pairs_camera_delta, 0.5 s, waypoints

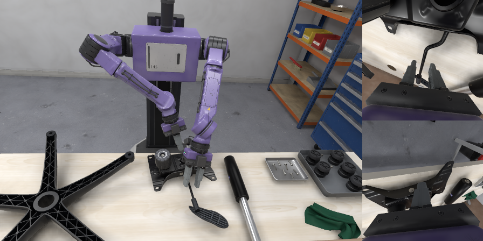R -3 116 972, 30 92 25, 92 -34 17, 0. L 37 227 805, -21 97 10, 94 17 30, 33. Camera 723, 8 -80 -60

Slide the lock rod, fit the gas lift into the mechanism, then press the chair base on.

R: position x=-46 y=-35 z=-40 rotation rx=+4.1 ry=+16.6 rz=+5.4 grip=+11 | L: position x=+100 y=-34 z=+6 rotation rx=+3.3 ry=+6.7 rz=-4.2 grip=+45
